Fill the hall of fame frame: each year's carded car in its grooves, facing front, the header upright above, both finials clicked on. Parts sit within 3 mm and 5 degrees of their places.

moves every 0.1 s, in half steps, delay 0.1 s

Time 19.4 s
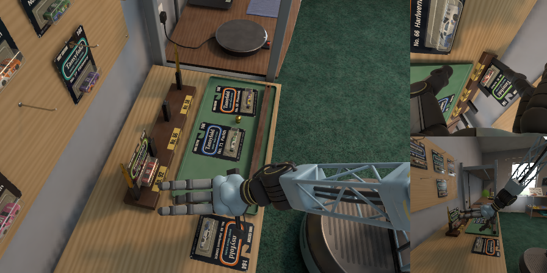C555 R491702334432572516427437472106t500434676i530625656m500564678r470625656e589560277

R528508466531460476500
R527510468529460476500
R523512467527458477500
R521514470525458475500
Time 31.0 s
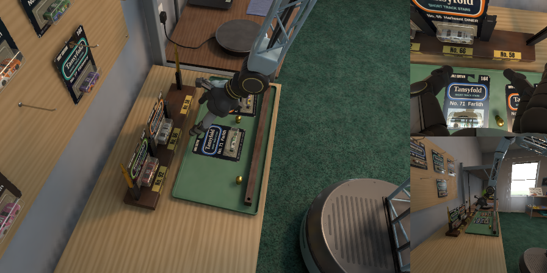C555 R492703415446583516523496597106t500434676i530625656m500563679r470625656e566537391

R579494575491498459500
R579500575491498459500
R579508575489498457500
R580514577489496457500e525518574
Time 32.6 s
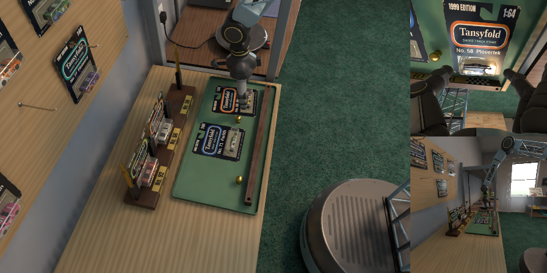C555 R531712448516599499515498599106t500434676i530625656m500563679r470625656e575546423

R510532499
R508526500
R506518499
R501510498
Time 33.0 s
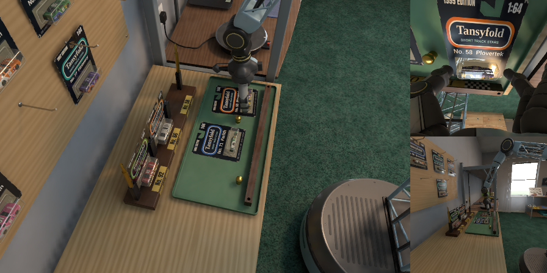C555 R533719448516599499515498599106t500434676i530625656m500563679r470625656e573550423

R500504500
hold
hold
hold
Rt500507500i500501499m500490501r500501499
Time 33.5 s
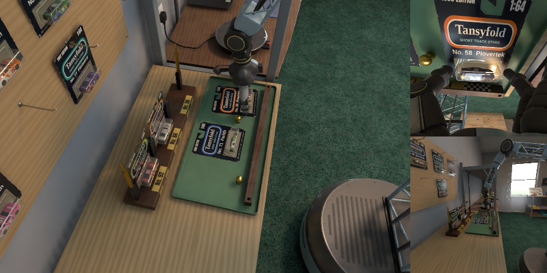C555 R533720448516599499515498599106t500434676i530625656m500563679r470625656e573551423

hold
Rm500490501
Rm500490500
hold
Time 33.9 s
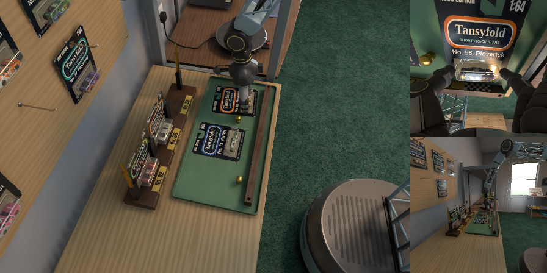C555 R533720448516599499515498599090t500440676i530626656m500554680r470626656e573551423

Rt500503499m500490499
Rt500506499m500490500
Rt500507499
Rt500508499m500490499
Rt500509500
Rm500490499
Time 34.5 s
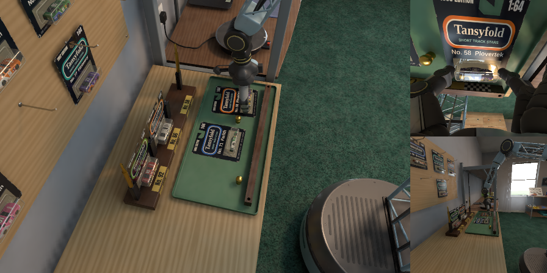C555 R533720448516599499515498599086t500441675i530626656m500551680r470626656e573551423

hold
R500496498500500502500
R495478495503500512500
R486460493506500523500
R475446490508502533500
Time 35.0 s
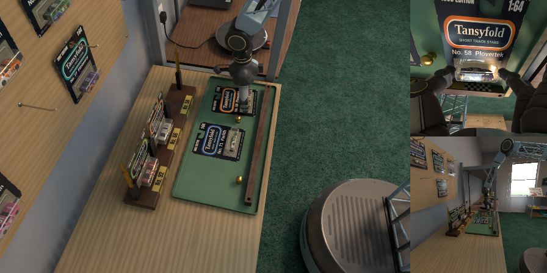C555 R532718448513599500515498599086t500442675i530626656m500551679r470626656e574548423

R464442487510502539500
R455442485510502541500
R450446484509502541500
R448450484509502541500
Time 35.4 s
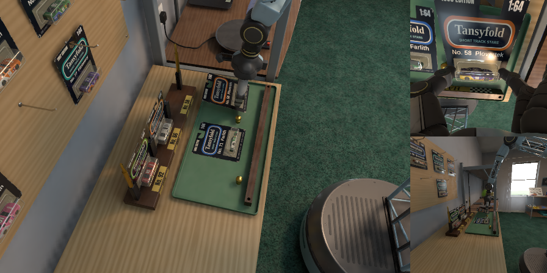C555 R524706445486599507517495598086t500442675i530626655m500551679r470626656e580534419

R449452486509502541500
R447454485509502541500
R447458487509502541500
R448464489509502541500e497500495
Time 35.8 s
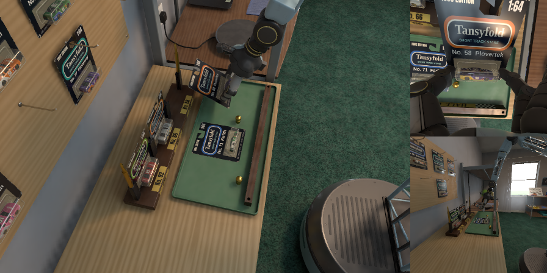C555 R513696442458590514520494598086t500442675i530626655m500551679r470626656e583527417

R448468491509502541500
R448472491509502541500
R449476493509502541500
R449482495507500542500
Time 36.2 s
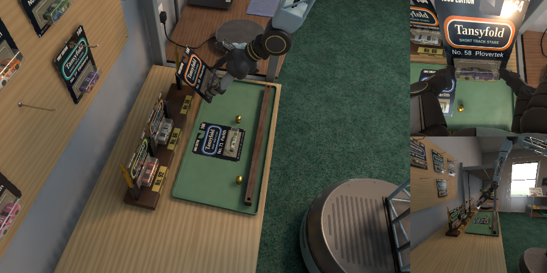C555 R501688440435573520523494597086t500442675i530626655m500551679r470626656e582528416

R451488494507500542500
R452492498507500542500
R452498500507500542500
R454508499507500544500e465594524
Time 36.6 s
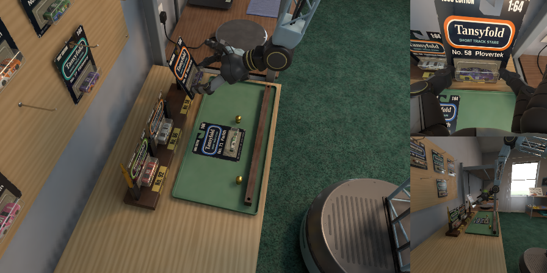C555 R490684439417550523525496597086t500442675i530626655m500551679r470626656e578538421

R459518500507500544500
R469524500507500535500
R480524503505500528500
R492516502503500518500
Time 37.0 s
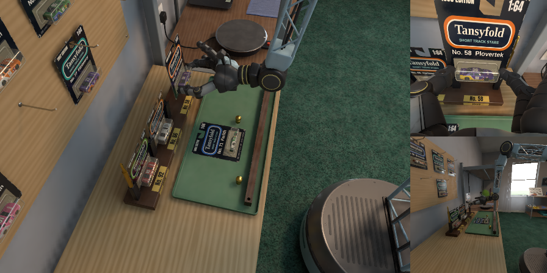C555 R481686439406524525526499597086t500442675i530626655m500551679r470626656e572556425

R498508500
hold
hold
R483504506
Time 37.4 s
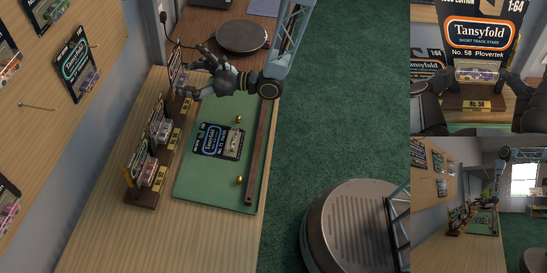C555 R480687440405516526526500597086t500442675i530626655m500551679r470626656e570563427

R471508514
R471512514501502498500
R480518511
R489524505
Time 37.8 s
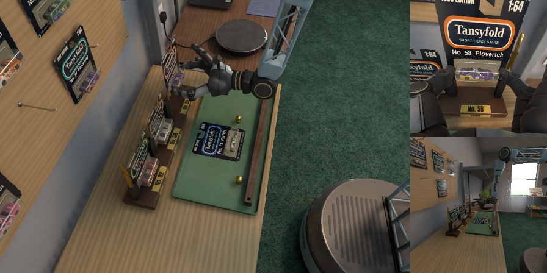C555 R475689442405516526526499596086t500442675i530626655m500551679r470626656e569566427

R497530503
R500542500
R502556500
R500564500
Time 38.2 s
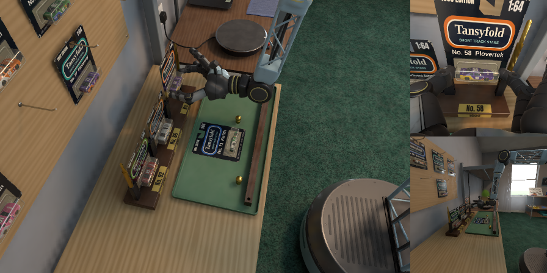C555 R474696443405517527527499596086t500442675i530626655m500551679r470626656e568572427

R500562500
R502552500e490550494
R502540500
R500522498
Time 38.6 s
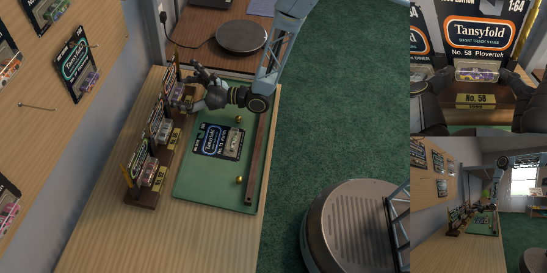C555 R474708443405517526527499596086t500442675i530626655m500551679r470626656e566584427

hold
hold
R502500500
hold
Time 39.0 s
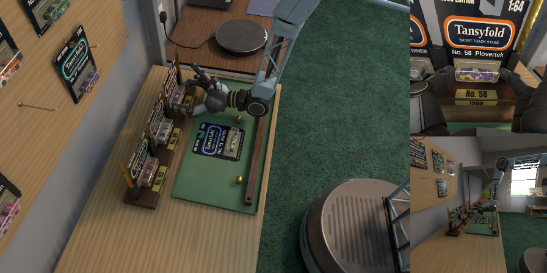C555 R474711443405517527527499596086t500442675i530626655m500551679r470626656e566587427

hold
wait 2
R502502500t500500501m500497499
R502504500t500501500m500499500
Rt500499500m500501500
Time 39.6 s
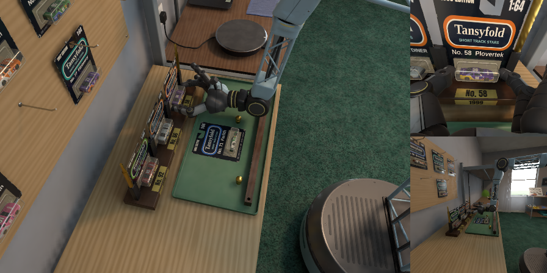C555 R474712443405517527527499596087t500441675i530626655m500551679r470626656e566587427

hold
Rt500499500m500501500
Rt500499500m500501500
Rt500495500m500505500
Rt500492500i500499501m500510499r500499501
Rm500510499
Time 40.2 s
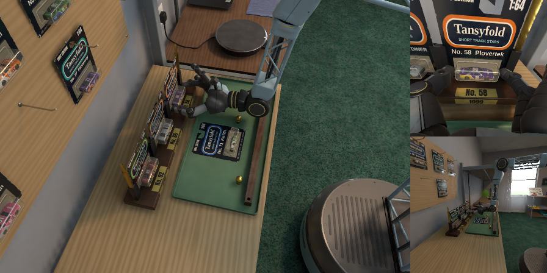C555 R474712443405517527527499596092t500439675i530626655m500554679r470626656e566588427

Rt500496500
Rt500499500
Rt500501500
R500498500
hold
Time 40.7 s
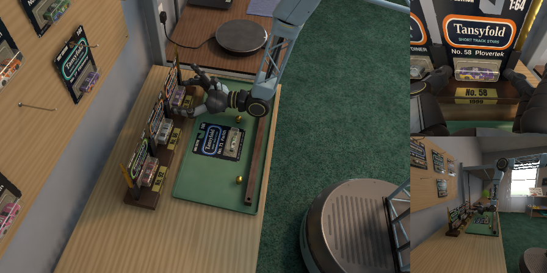C555 R474712443405517527527499596107t500433676i530625656m500564678r470625656e566588427

R498498500
hold
hold
hold
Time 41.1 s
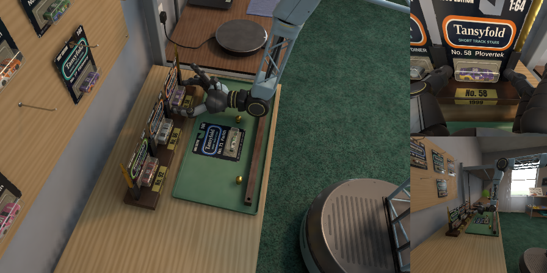C555 R474712443405517527527499596107t500434676i530625656m500564678r470625656e566588427

R519488495498500490500t500504500m500498499
R539478490492500477500t500507500m500494499
R550472485486502469500t500510501m500491500
R551480483476506463500t500510500m500490500
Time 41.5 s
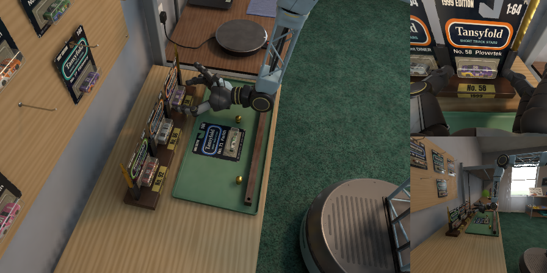C555 R479709441407527526527500596099t500438676i530625656m500560678r470625656e567580427

R548484479468510463500t500508500m500489500
R548484477460514465500t500506500m500488500
R549484475458518465500t500505500m500488500
R551484474459522467500t500506500m500488500
